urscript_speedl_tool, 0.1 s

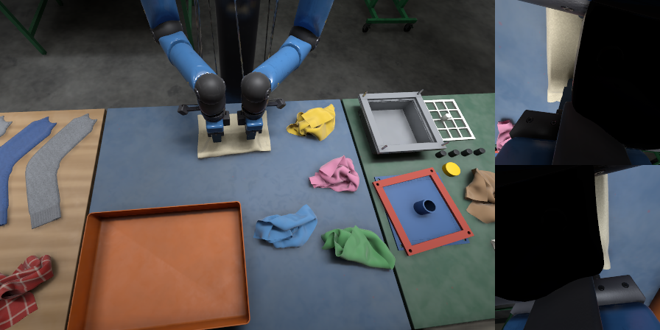R -68 668 385, 0 100 -2, 13 -2 -99, 17. L 48 668 399, 0 100 -1, -13 2 99, 14. Base. Camera 704, 5 92 39, 100 -6 0

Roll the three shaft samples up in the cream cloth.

speedl(in_tool([0.006, -0.098, -0.014, -0.21, 0.08, 0.00]), a=5) # right
rq_move(206) # right
speedl(in_tool([-0.006, 0.098, -0.017, 0.25, 0.08, -0.01]), a=5) # left
rq_move(205) # left
set_base([0.000, 0.000, 0.00])
